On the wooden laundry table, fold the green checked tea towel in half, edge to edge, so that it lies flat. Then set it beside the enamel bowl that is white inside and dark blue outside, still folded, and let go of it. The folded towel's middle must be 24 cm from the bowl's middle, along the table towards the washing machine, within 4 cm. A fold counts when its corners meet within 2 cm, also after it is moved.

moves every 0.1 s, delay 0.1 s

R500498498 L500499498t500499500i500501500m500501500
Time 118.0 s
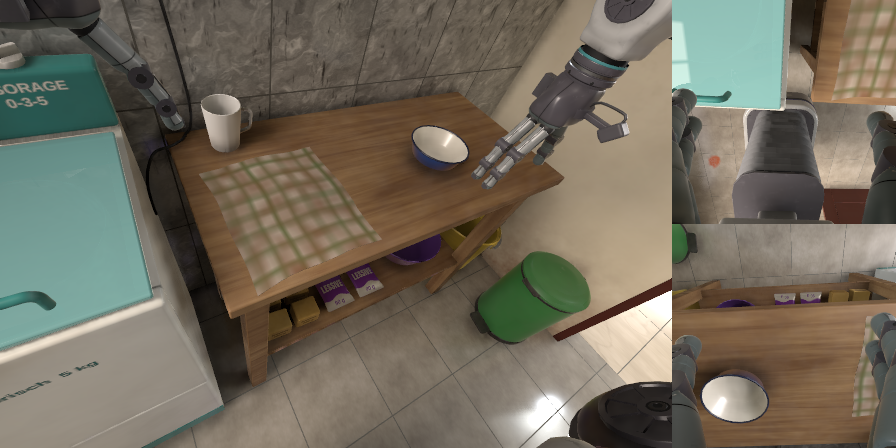C550 R586573349500600500413500450126t500425646i512574647m488574647e629501265 L450553310500600500587500550126t500575645i512426647m488426647e408490223

R498499498500496500500t500506500i500494500m500494500 L502500499500506500500t500494500i500506500m500506500e496508507
R494500498501490500500t500512500i500489500m500489500 L506502499500516500500t500488500i500512500m500512500e490516512
R488501497501486500500t500511500i500489500m500489500 L510505500501530500500t500489500i500511500m500511500
R484502496501484500500t500509499i500490499m500490499 L515507500501544500500t500491500i500511500m500511500
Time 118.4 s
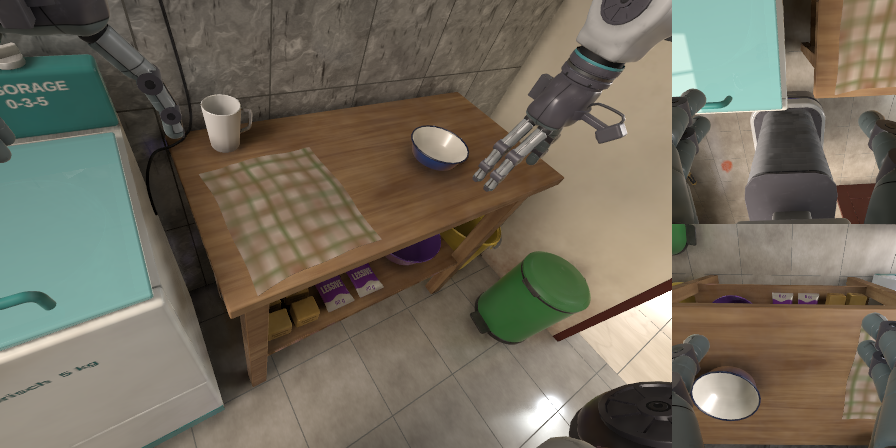C550 R584573349500600500418500443114t500434646i512565647m488565647e629502265 L452554311500600500594500535114t500566646i512435647m488435647e406493225

R480504495501484499500t500507500i500489500m500489500 L521509500501552500500t500493500i500511500m500511500e497518517
R476506495501485499500t500506500i500489500m500489500 L525512501501554500500t500494500i500511500m500511500e501518519
R474507495501485500500t500506500i500488500m500488500 L526515501501553501500t500494500i500511500m500511500e502519520
R473507494501484500500t500506500i500489500m500489500 L526517501501555501500t500494500i500511500m500511500e503520521
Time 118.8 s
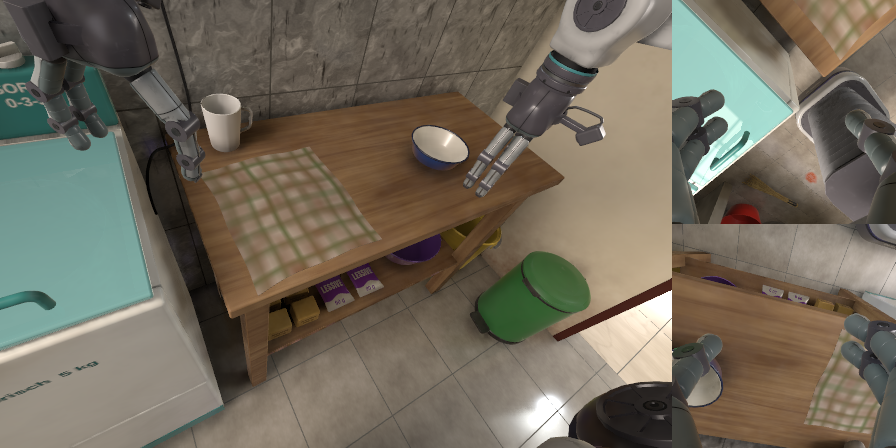C550 R576576347501600502433502426092t500443646i512552647m488552647e629503268 L461559312500600501593501462092t500557646i512448647m488448647e404499231

R474507494501485500500t500507500i500489500m500489500 L526517501501555501500t500493500i500511500m500511500e504520520
R474509494501485500500t500508500i500488500m500488500 L525518500501555501500t500492500i500511500m500511500e504522520
R474509495501484500500t500509500i500490500m500490500 L524520501501555501500t500491500i500510500m500510500e506521520
R474510495501484501500t500509500i500495500m500495500 L522520501501554502500t500491500i500505500m500505500
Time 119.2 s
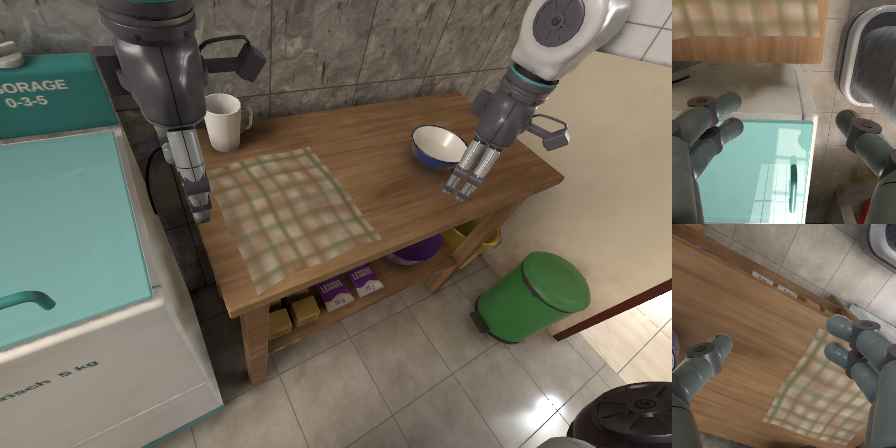C550 R565580345501600503452503412070t500451646i512538647m488538647e628506274 L472567312500600503538503407070t500549646i512461647m488461647e406507239

R474511494501485501500t500509500i500497500m500497500 L522521500501555502500t500491500i500504500m500504500
R476512495501485500500t500509500 L521522500501554502500t500491500e506523518
R475512495501484500500t500503499i500496499m500496499 L520524500501555502500t500497499i500505499m500504499e509522516
R477513495501485500500t500511498i500489498m500489498 L518524501501554503500t500489498i500511498m500511498e508522515
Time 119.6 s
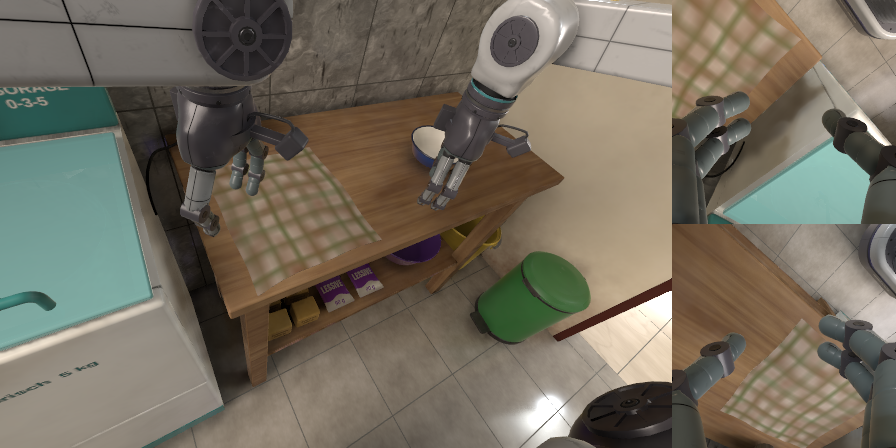C550 R554586344500600504473504404055t500462646i512534647m488534647e626508282 L481577314499600504460503408055t500538646i512466647m488466647e408516246

R477514495501485500500t500502500i500499500m500499500 L517525500500555503500t500498500i500501500m500501500e508522514
R478516495501484500500t500501501i500503501m500503501 L516527500500555503500t500499500i500496500m500497500e509523514
R479517495501484500500t500498501i500505501m500505501 L514527500500555504500i500494501e508522512
R481519495501485500500 L511528500500555504500m500497500e508521511
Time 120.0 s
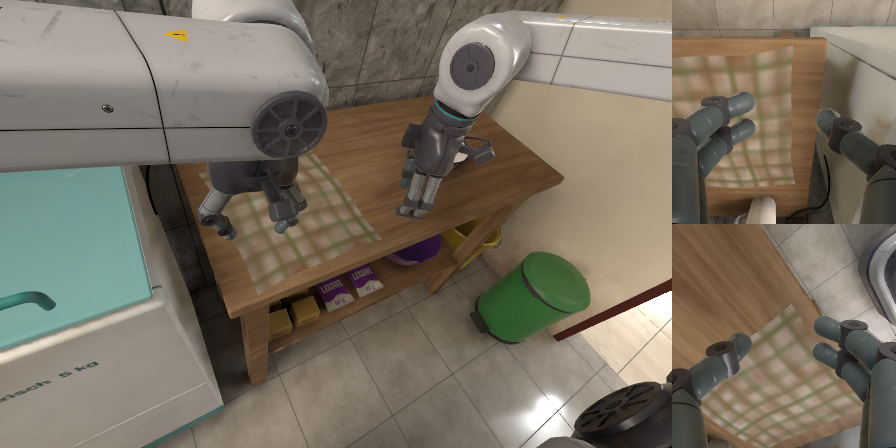C550 R544593342499600505496505400049t500465646i512532647m488532647e622509289 L488588314498600505407500464049t500534645i512468646m488469646e412525252

R484519496502485501500 L509527499500554504500e508520510
R487518497502485501500 L507524499500551504500e505518507
R490517497501484500500 L506522499499548503500e505516506
R493516497501484500500 L503520499499542503500e504514505
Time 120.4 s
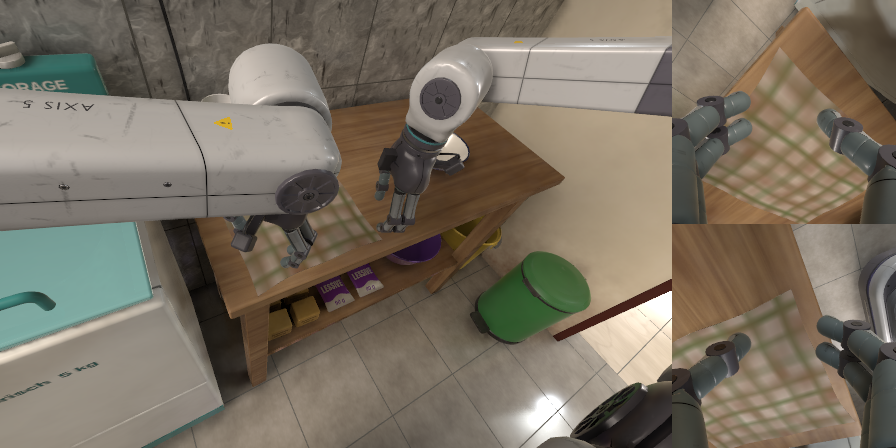C550 R538601341498600506518506402051t500465646i512533647m488533647e618510295 L492600315497600506408494540051t500535645i512467647m488467646e414533256

R496513499501485500500 L501517499500535503500e503512504
R498511498501485500500 L501513498500529502500e502510503
R499508498501485500500 L500510499499522502500e502507502
R499505498501485500500 L500507499500516501500
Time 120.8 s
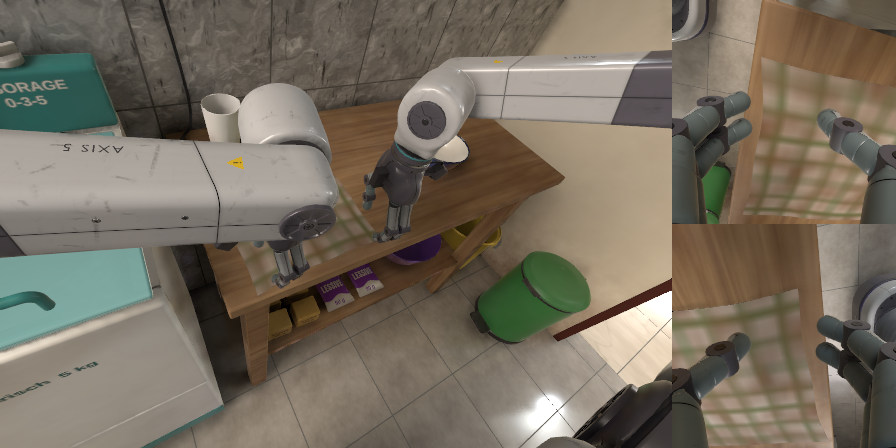C550 R536607341496600507540507409051t500465646i512533647m488533647e617513298 L493607315496600507438492578051t500535645i512467647m488467646e415537257

R500502499501489500500 L500503499500510501500
R500500499501495500500
hold
hold
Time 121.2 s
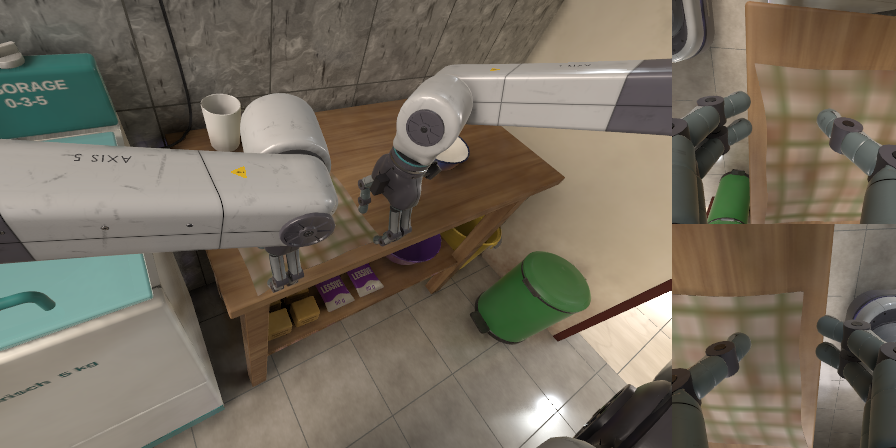C550 R536609341496600507552508415051t500465646i512533647m488533647e617515299 L493609315496600507448492585051t500535645i512467647m488467646e415538257

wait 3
R500496498 L500497498
R500496497 L500497497
hold
hold
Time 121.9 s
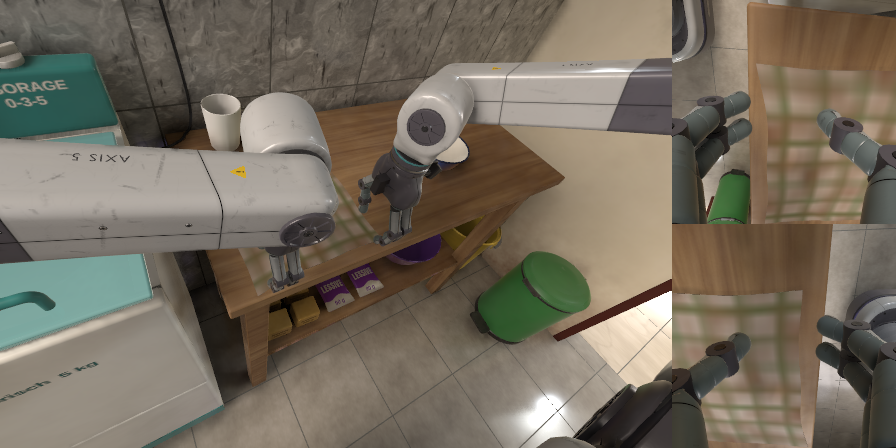C550 R536608340496600507551508415051t500465646i512533647m488533647e618515298 L493609314496600507448492585051t500535645i512467647m488467646e415538257

hold
R500501501498500499500 L499502499499500499500
R499507504495500497500 L498509498496500497500
R499514505493500495500 L497515498493500495500
R499517502492500495500 L497517498492501495500
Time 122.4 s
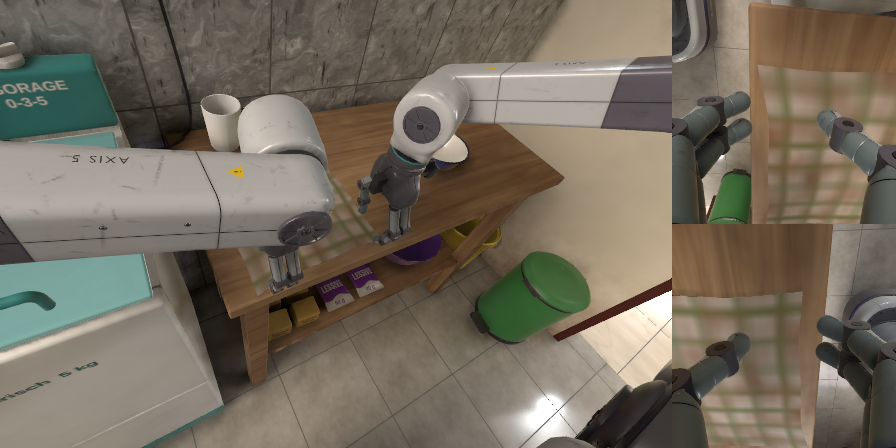C550 R536610342498600504552504414051t500465646i512533647m488533647e615514301 L492611314498600504448495585051t500535645i512467647m488467646e414540257

R499516500493500496500 L498515499493501496500
R500511499 L500511499
R500506499 L500506498
R500502498 L500503498
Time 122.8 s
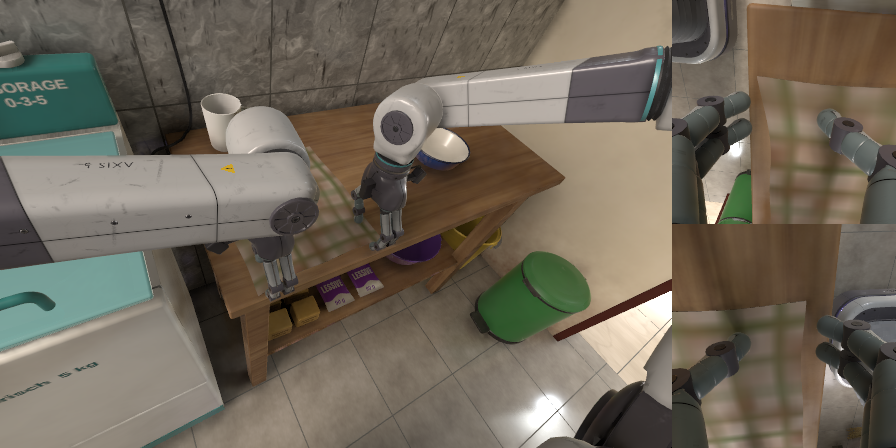C550 R536617342503600494551493415051t500465646i512533647m488533647e608514306 L492617314503600495449506586051t500535645i512467647m488467646e415545257

R500501498
hold
hold
hold
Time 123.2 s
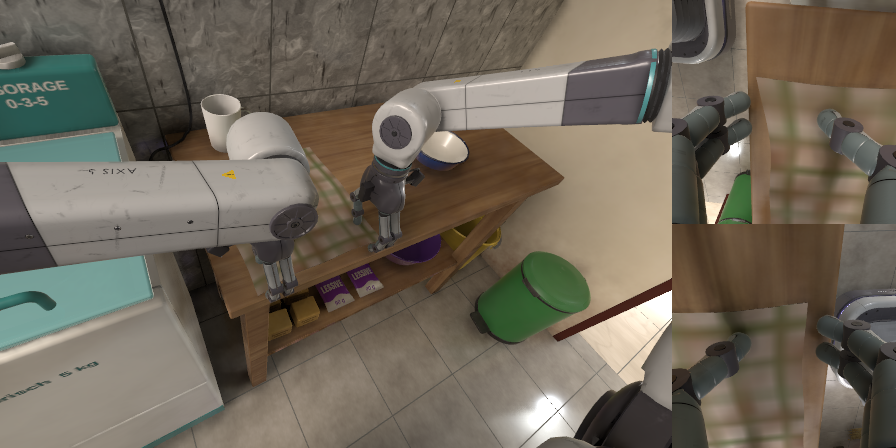C550 R536618342503600495551495414051t500466646i512533647m488533647e608514307 L492618314503600496449505586051t500535645i512467647m488467646e414546258

R502500496 L501501497t500500501
R504500491499499499500 L502501494499499499500
R507499488 L503501492498499499500
R508498486t500501500 L503500492
R507498489502500501500 L503501493502500502500t500498500
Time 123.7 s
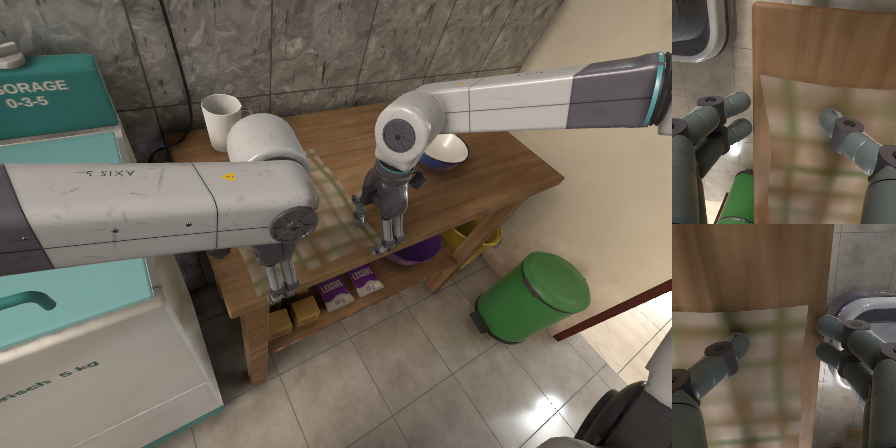C550 R537618340503600495552494415052t500464646i512533647m488533647e610514306 L493618313503600495448506585053t500536646i512467647m488467646e414546258

R504500493509500505500 L502503494508500505500t500497500
R502502495514500508500 L501505495513500508500
R502504495516500510500 L501504495516500509500
R502506496516500510500 L502504496516500510500t500498500
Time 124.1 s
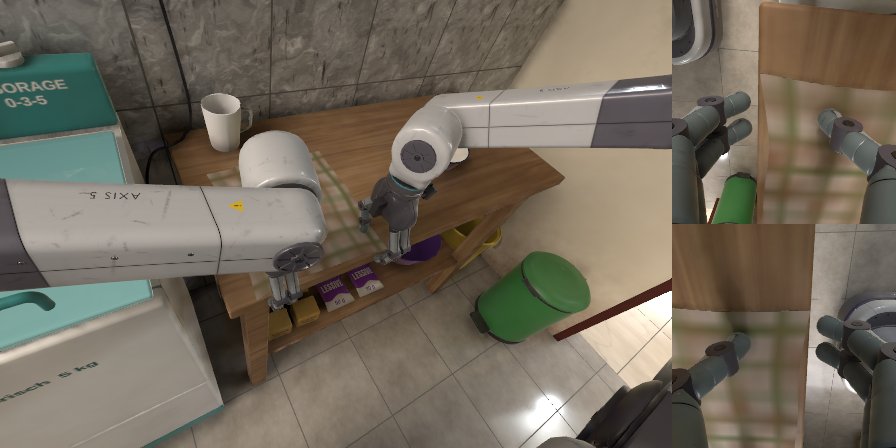C550 R539619337497600506552507415051t500465646i512533647m488533647e618517300 L493619311497600506448493585051t500535646i512467647m488467646e415544258

R502508495516500509500 L502503496516500510500t500499500
R502507495514500508500t500501500i500499500m500499500 L502503496514500508500t500498500i500501500
R502506494511500506500t500505499i500496499m500496499 L501504495511500506500t500495499i500504499m500503500
R503502495506500503500t500509498i500494499m500494499 L502504495507500504500t500496500i500505500m500504501
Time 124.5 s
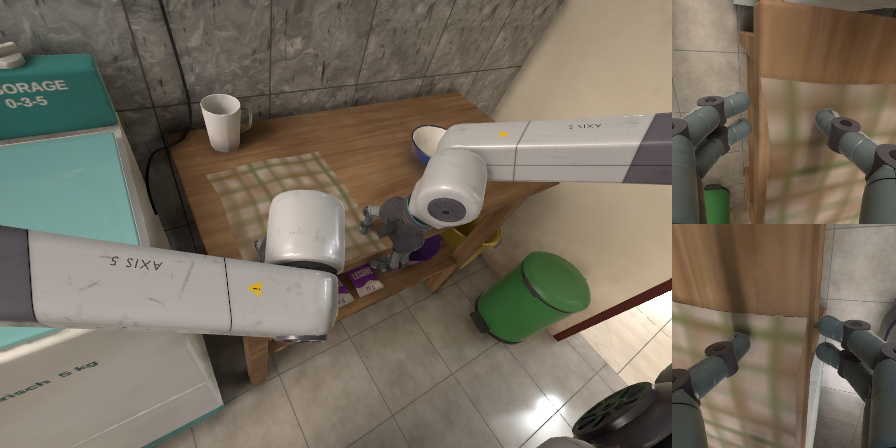C550 R539622337482594528549533420051t500465646i512533647m488533647e625518292 L494621311483595528451468581050t500533646i512467647m488467646e418540259

R503500495502500501500t500513498i500492499m500492499 L501501496t500499500i500501500m500501500
R502500496t500509498i500495499m500495499 L501500496t500496499i500502500m500502500
R502500496t500510498i500493499m500493499 L501500496t500498500m500502500
R503501496t500507499i500496500m500496500 L501500497t500495500i500505500m500505500
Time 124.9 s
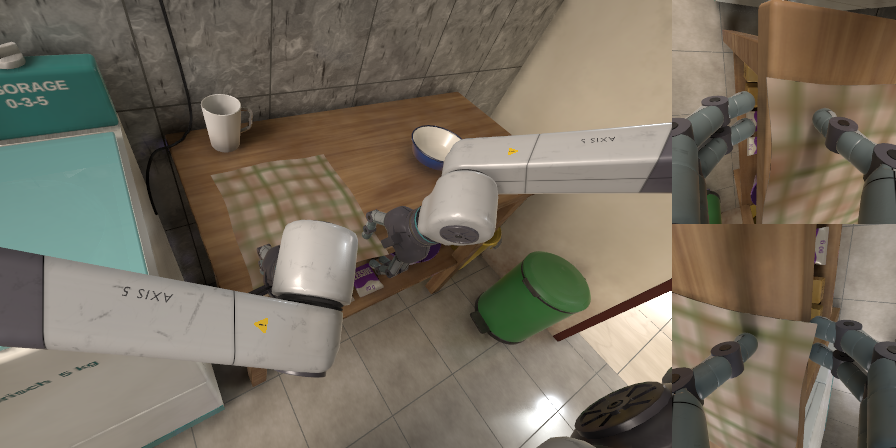C550 R540622335479591534548540422038t500471644i512526646m488526646e626516290 L494622310479592534452461578044t500531646i512470647m488469647e419540260

R503501496t500509499i500495500m500495500 L502500497m500505500
R503501496t500507500i500498500m500498500 L502500496t500499500i500505500m500505500
R503502496t500510498i500496499m500496499 L502501496i500505500m500505500
R503502495t500510498i500496499m500496499 L501501496i500505500m500505500
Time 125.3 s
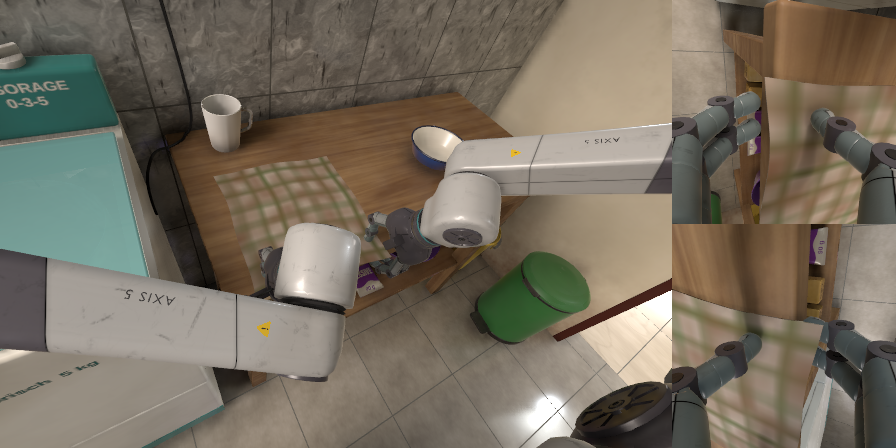C550 R540622335478591534548541422030t500474644i512521645m488521645e626515289 L495622309479592534452460578038t500530646i512475646m488475647e420540260

R503502495i500496499m500496499 L501501496i500505500m500505500
R503501495t500510498i500497500m500497500 L501501496t500499500i500505500m500505500
R503502495t500510498 L502501496i500505500m500505500
R503502495i500498500m500498500 L502501496t500499499i500505500m500505500
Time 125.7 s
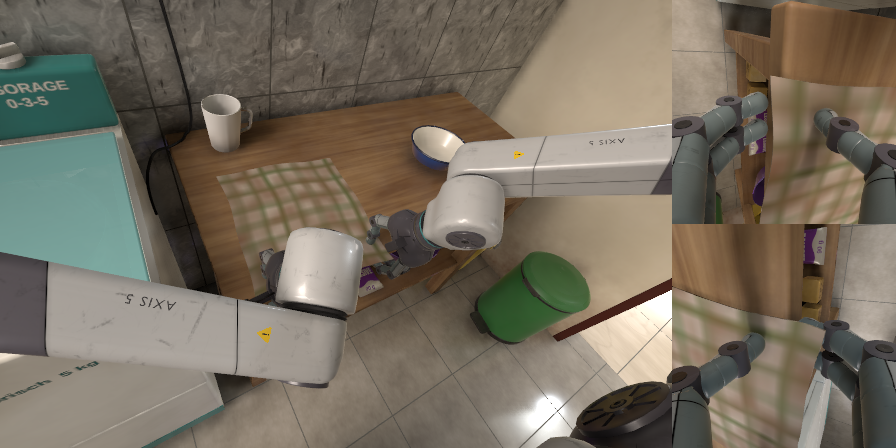C550 R541622334478591535548541422023t500477644i512517644m488517644e626514288 L496622308479592534452460578035t500533646i512480646m488480647e420540260

R503501495t500509498i500497500m500497500 L502501495i500505500m500505500
R504501494t500509498 L502501495t500499500i500505500m500505500
R504502494t500509498i500498500m500498500 L502500495t500499500i500505500m500505500
R503502495t500509498i500498499m500498499 L502500495t500499500i500505500m500505500
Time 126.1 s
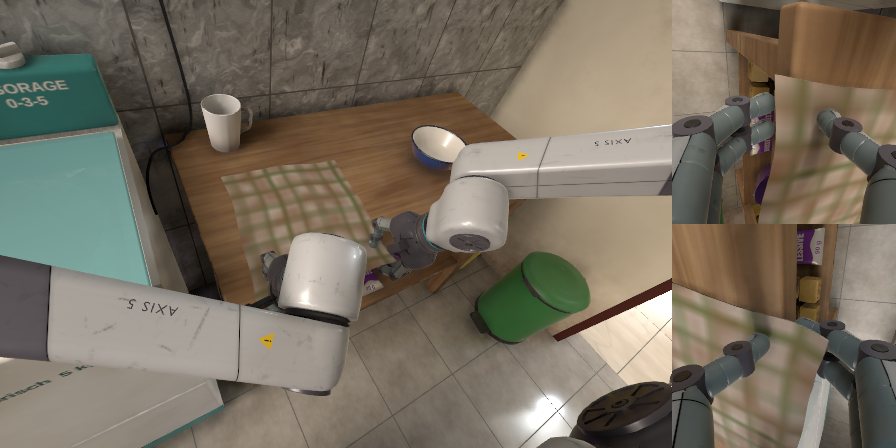C550 R542621332478591535548541422016t500481644i512514645m488514645e626512287 L497622307479592534452460578032t500535645i512486647m488486647e421540260

Ri500498499m500498499 Lt500499500i500505500m500505500
Ri500498500m500498500 Lt500499500i500505500m500505500
Rt500508498i500498500m500498500 Lt500499500i500505500m500505500
Li500505500m500505500
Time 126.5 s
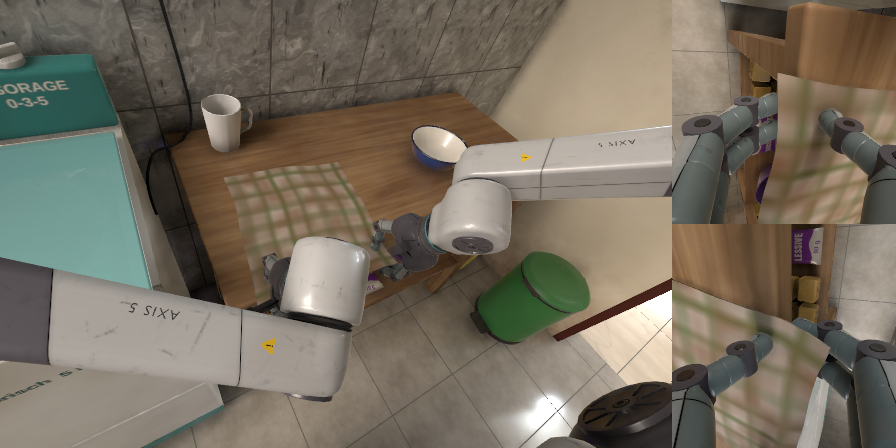C550 R542621332478591535548541422012t500483644i512512644m488512644e626511286 L497623306479592534452460578027t500536646i512492647m488492647e421540260

R502503497t500508498i500498500m500498500 Li500505500m500505500
R503503496t500508498 L501500497t500499500i500505500m500505500
R503503496 L501500496t500495499i500503498m500503498
R503503496t500509498i500499500m500499500 L502500496t500489498i500505497m500505497
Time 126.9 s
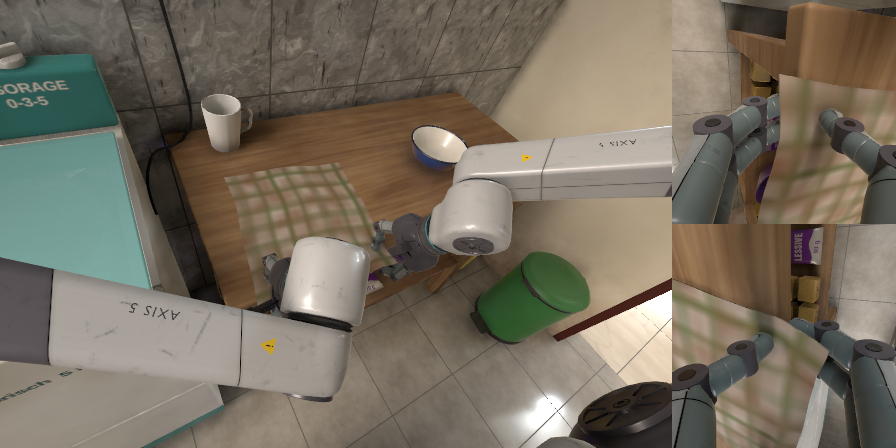C550 R542621331478591535548541422010t500483644i512510644m488510644e626511286 L497623305479592534452461578022t500537646i512497647m488497647e421540260

R503503495i500499500m500499500 L502500496t500486497i500506496m500506496
R503503495 L502500495
R503503495t500509498i500498500m500498500 L502500494t500491499i500504499m500504499
R504503494 L502500493t500492499
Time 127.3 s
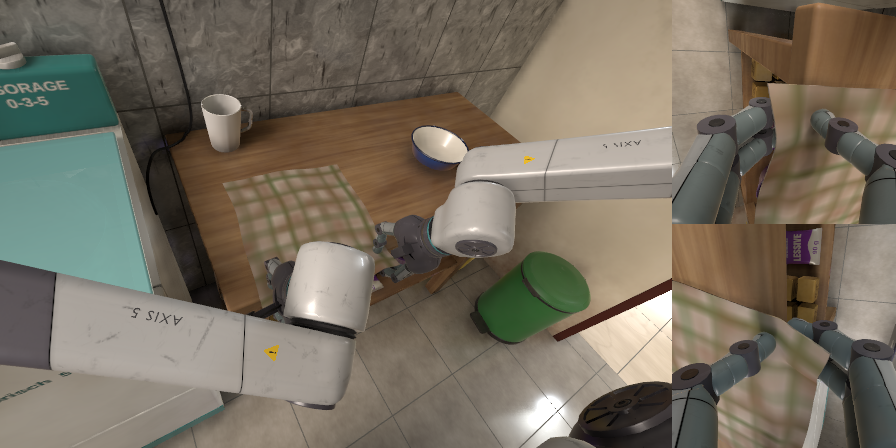C550 R543621331478591535548541422007t500485644i512509644m488509644e626510285 L498622304479592534452460578008t500528644i512503643m488503643e421540261

R504503494 L503500493i500502500m500503500
R504503494t500509497i500498500m500498500 L504500492t500493499i500503500m500503500
R504502494t500509497 L504500492t500493499
R504502494 L504500492
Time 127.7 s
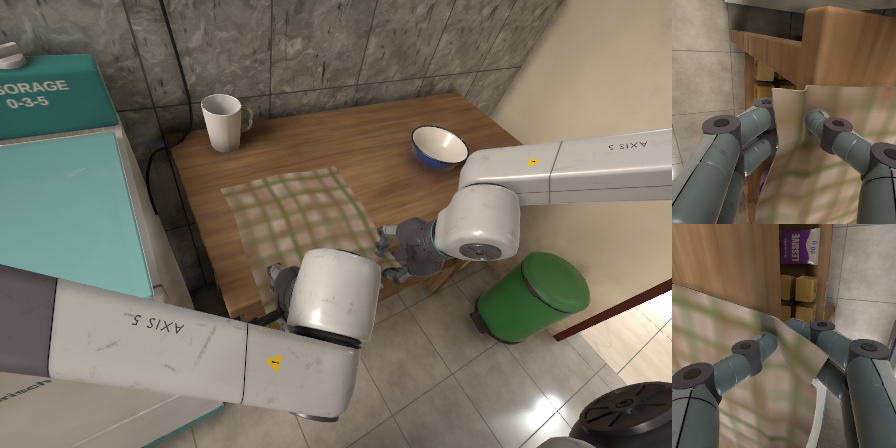C550 R544621329478591535548541422005t500486644i512507644m488508644e626509284 L499622302479592534452460578002t500525644i512506643m488506643e422540261

R502499496t500506498i500498499m500498499 L503499494t500494499
R501496497t500504499i500497499m500497499 L501496497t500496499i500501499m500501499
R500495498 L500495498t500496499
hold
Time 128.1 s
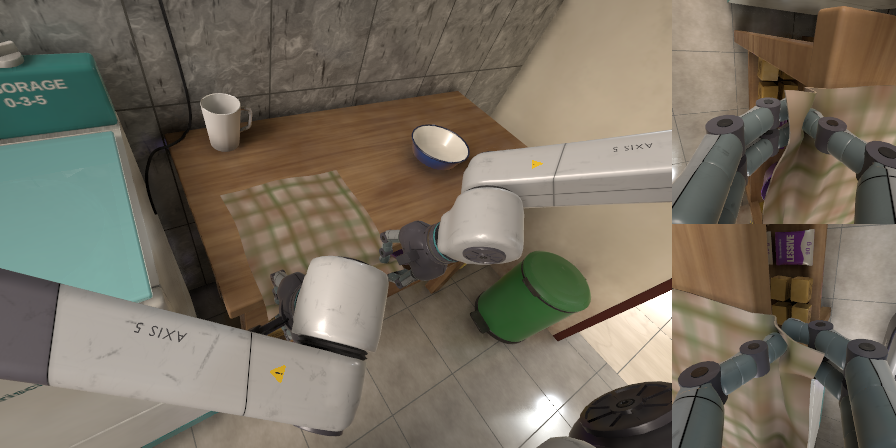C550 R545621327479592533548539422000t500494642i512506644m488507644e625507282 L501622300480592533452461579000t500520643i512507644m488507644e422540260

hold
Rt500504499i500497499m500497499
hold
Ri500496499m500496499
R500498498
R500493499499500499500t500504498 L499493499499501499500
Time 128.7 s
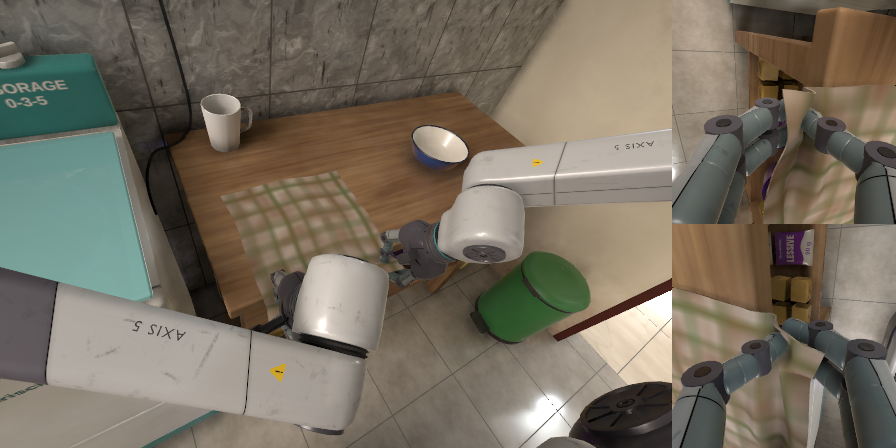C550 R545621327479592533548539422000t500494643i512507645m488507645e625507282 L501621300480592533452461579000t500520643i512506643m488507643e422540260

R499486501497501498500t500505498i500495499m500495499 L498486501497501498500
R496476506496501497500 L495476506496501497500
R493470511495501497500 L492469512495501497500
R490466518495501497500t500506498i500495498m500495498 L488465520495501498500
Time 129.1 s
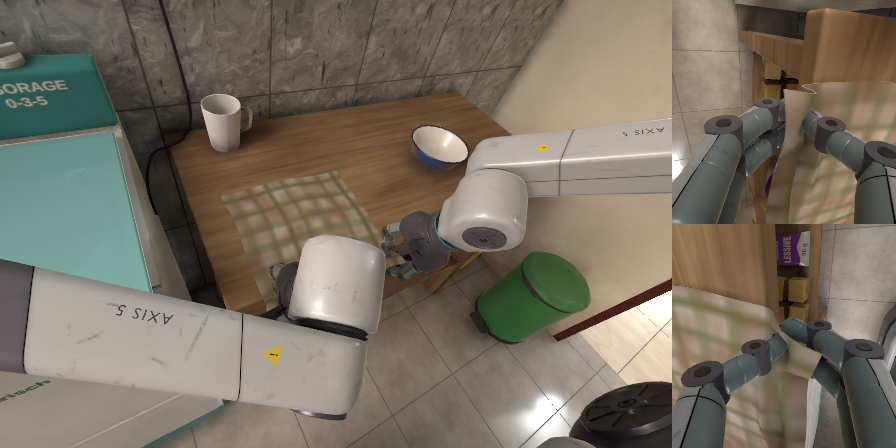C550 R544616328482594530548535420000t500494643i512506645m488506645e625505281 L500616301482594530452465580000t500519643i512506643m488506643e420538259

R487466523495501498500 L486466526495501498500
R484470529495501498500e489504523 L483470532495501497500e493492495
R482476532496501497500t500507497i500494498m500494498 L481476534496501497500
R484483528496501497500 L482483530496501497500
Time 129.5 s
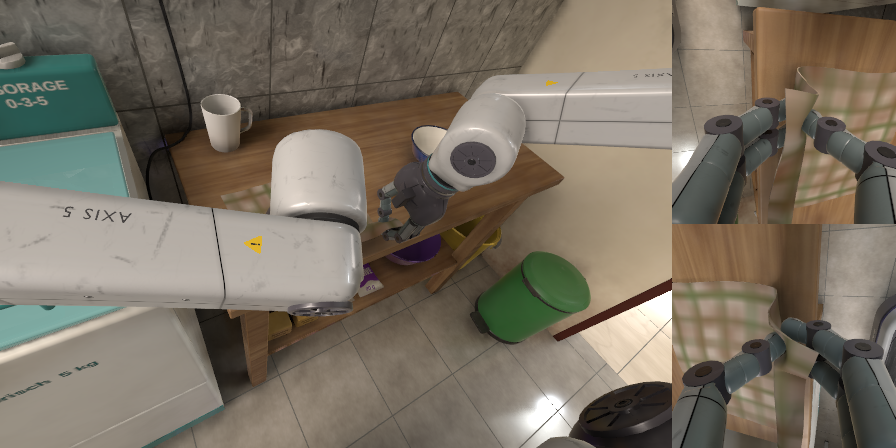C550 R539603338486596523548527417000t500494644i512506645m488506645e623506285 L494603311486596523452473584000t500519643i512506643m488506643e415535257

R488491520496501498500 L487492521496501498500
R493495511497501499500 L493496512497501499500
L498497504
R500498499
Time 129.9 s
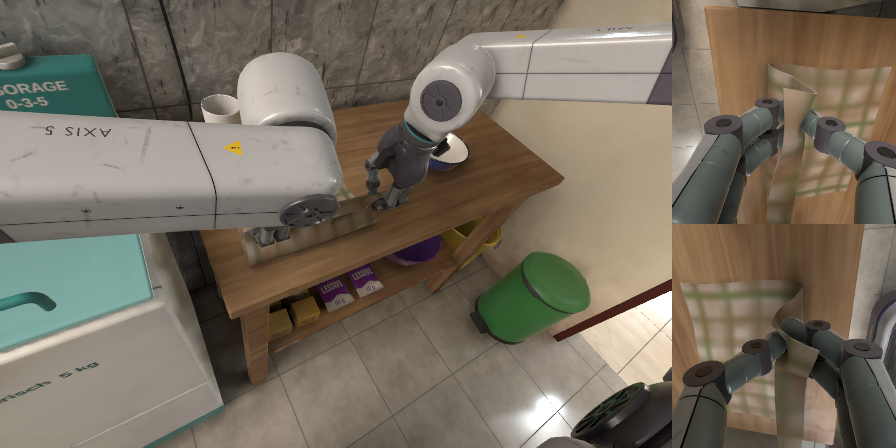C550 R534598347490598517548520415000t500494644i512506646m488506646e616505293 L489599321490598518453480586000t500519643i512506643m488506643e415535256

hold
hold
hold
hold
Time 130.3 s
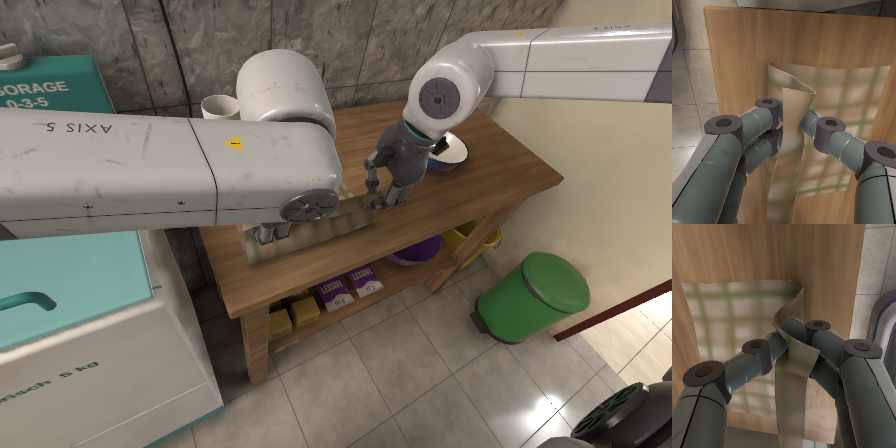C550 R533598348490598517548520415000t500494644i512506646m488506646e615505293 L489599322490598518453480586000t500519643i512506643m488506643e415535257

R496499507 L496499506500500499500
R491500517499501499500 L491501515499500499500
R486505528498501498500 L486506526498500499500
R483512535498500499500 L483513533498500498500e510511507
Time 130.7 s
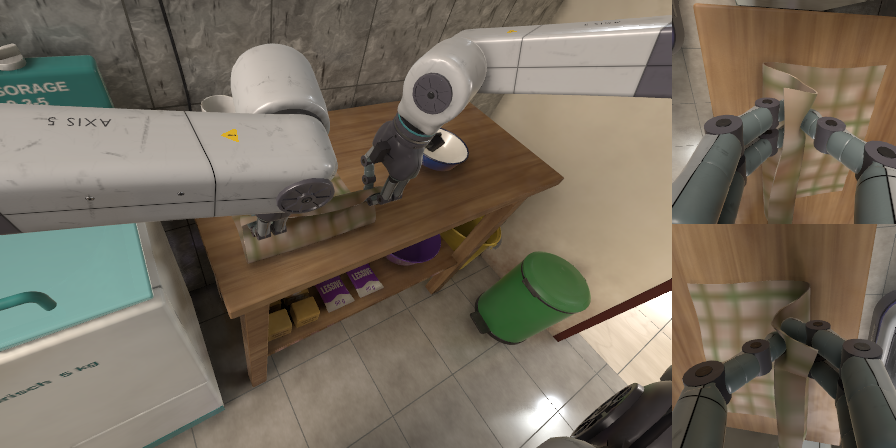C550 R532599351490598517547519414000t500494644i512506646m488506646e612505297 L487599325491598517452481586000t500519643i512506643m488506643e415536257

R482519536498500499500 L483519533498500498500
R484524533 L485524530
R487525525499501499500 L489526522499501499500
R491525517 L492525514499501499500
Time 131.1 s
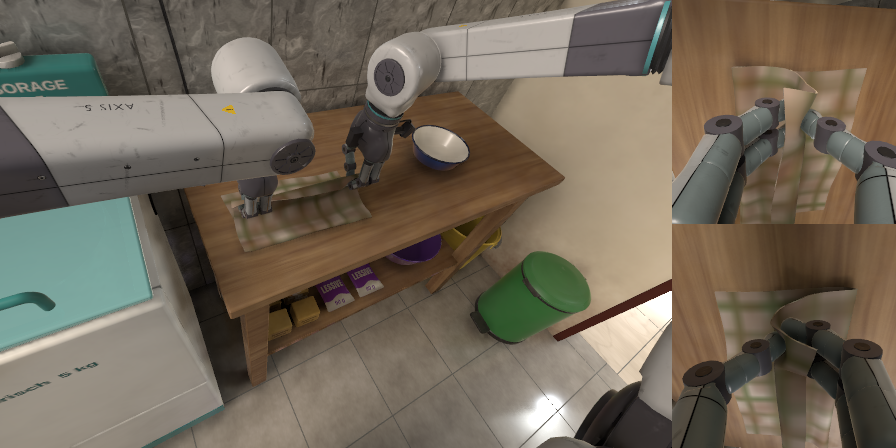C550 R525607366493599513548515413000t500494644i512506646m488506646e598507308 L481607338493599513452485586000t500519643i512506643m488506643e419541259

R495520509499500500500 L496519507499500499500
R498514503499500500500 L498514503499500499500
R500506500t500502499i500498499m500499499 L499506500t500498500i500495501m500495501
Rt500493501i500507500m500507500 Lt500499501i500483503m500483503
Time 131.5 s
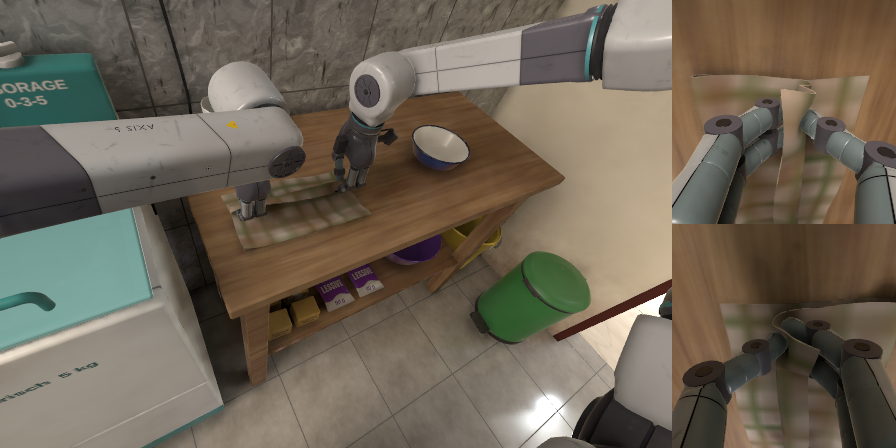C550 R522616371494599511547513413000t500494644i512506646m488506646e592511314 L478616343494599511452488587000t500519643i512506643m488506643e422547260

Rt500487502i500512501m500513501 Lt500501502i500476503m500479503
Rt500487502i500513501 Li500480502m500480502
R500499499i500508501
hold
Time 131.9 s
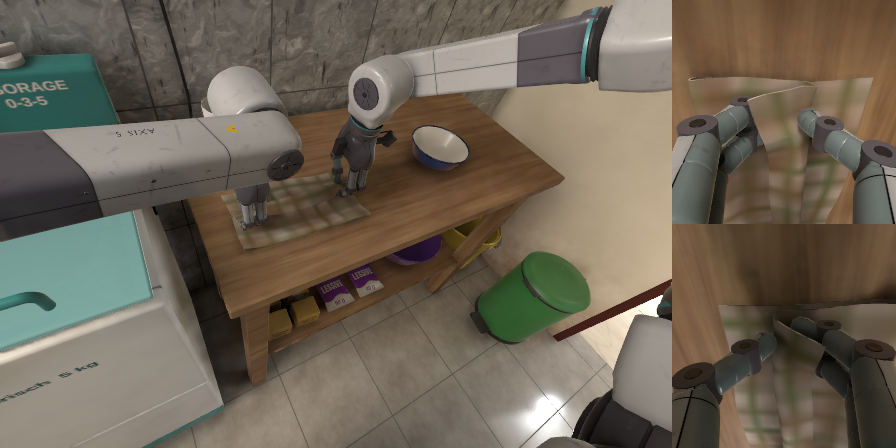C550 R522617371494599511547513413015t500483646i512515646m488516646e591511314 L478617343495599511453488587016t500520645i512486646m488488646e422548261

hold
R499496499 L499497500
R497492503503500501500 L497492503503500502500
R495487508506500503500 L495487508506500503500
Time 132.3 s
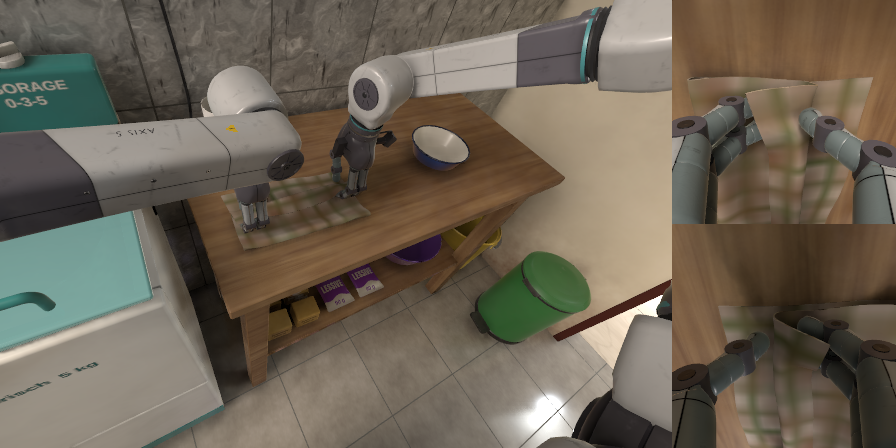C550 R522617371494599511547513413022t500480646i512518647m488519647e591511314 L478617343495599511453488587022t500520645i512481646m488482646e422548261

R493487512507500504500 L492487512507500504500e503493500
R491488516508500504500 L490489516508500504500e505494501
R491489516508500503500 L487490522507500504500e508498502
R492489514507500503500 L485488525506500503500e510499503
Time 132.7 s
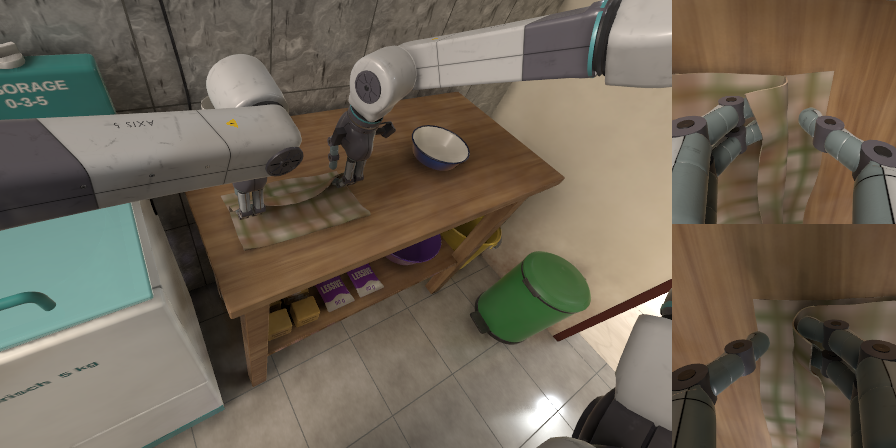C550 R519612377489597521546523414022t500480646i512518647m488519647e591510313 L475612349489597520454477585022t500520645i512481646m488481646e422545261

R494489509 L488479513504500502500
R496490505 L491468498t500503500i500497500m500497500
R496500501 L493463485t500509500i500491500m500491500
R495513500 L494464477t500511500i500489500m500489500
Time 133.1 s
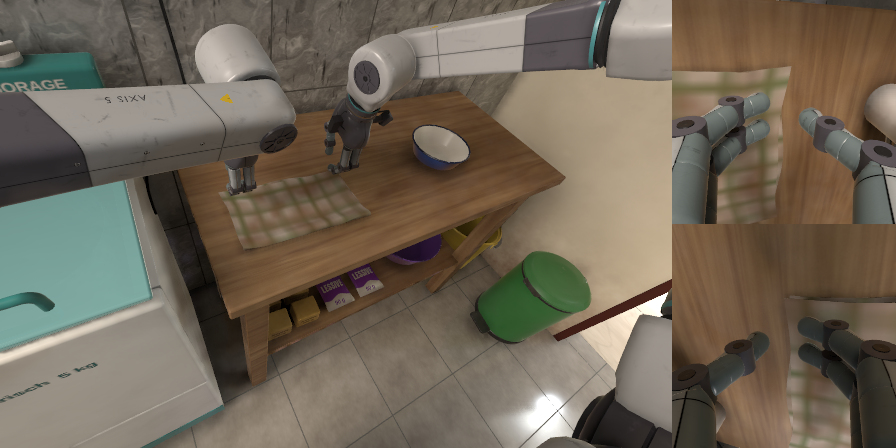C550 R516608382486595526545530416022t500480646i512518647m488519647e591509313 L470604355486596526454470584023t500521645i512481646m488481646e422541260

R497518500 L495469475m500491500e483484490
R498516500 L495476476e485484490
R500510499 L496483480e488491492
R500505498e501510505 L497489485
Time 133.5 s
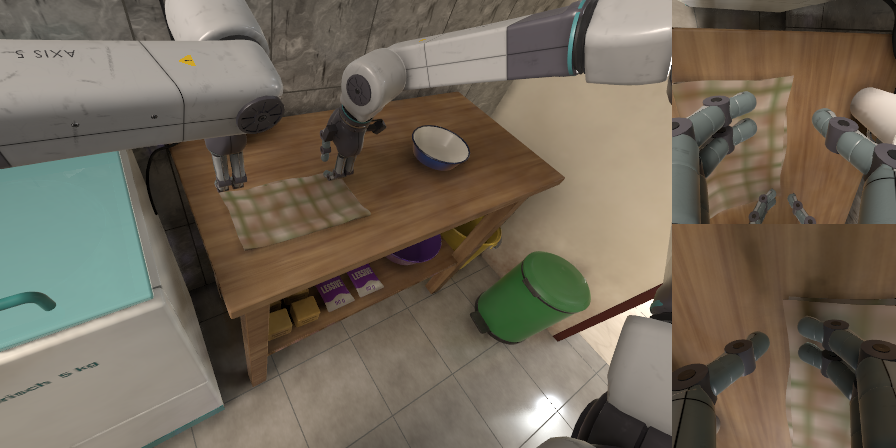C550 R515615382486596526545530416022t500480646i512518647m488519647e588511316 L468592346486595527454470584044t500531645i512471647m488470647e414533255

R500501498 L498494492
L499497497
R500498499
Ri500501500
